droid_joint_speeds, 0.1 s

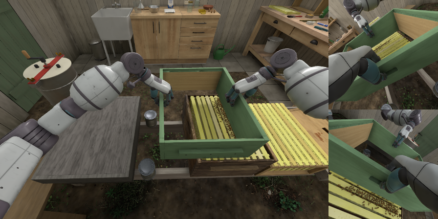R joints 68 55 -35 87 101 -89 -71, 690 -382 920, 0 2 -100, -2 100 2, 4, tips 22 51 152, 31 75 154, 6 76 154. L joints 77 33 -52 99 82 -77 -36, 683 13 921, -1 -1 -100, -3 100 -1, 7, tips 21 -48 152, 28 -75 154, 5 -76 153. Torso joints 462. Base. Head 0 49. Camera 206 -1 1418, 66 0 -75, 0 -100 0

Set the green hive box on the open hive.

[0.04, 0.10, 0.06, -0.43, 0.07, -0.20, -0.43, 1.00, 0.000, 0.000, 0.000, 0.000, 0.000, 0.000, 0.000, 0.000, 0.000, 0.11, -0.40, -0.16, -0.20, -0.21, 0.04, 0.21, 1.00, 0.000, 0.000, 0.000, 0.000, 0.000, 0.000, 0.000, 0.000, 0.000, 0.003, 0.000, 0.000, 0.00, 0.00, 0.00]
